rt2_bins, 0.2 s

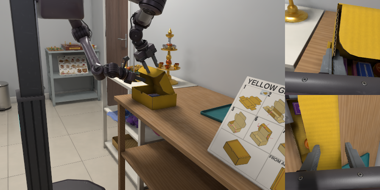R 502 -45 201, 49 3 -87, 87 4 49, 49. L 505 70 110, 93 8 -35, 10 -99 3, 2. Base. Camera -169 -1249 456, 44 85 -28, 89 -45 2

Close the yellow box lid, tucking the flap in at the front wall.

0 132 128 117 127 139 128 139 128 128 128 128 128 128 255 128 128 128
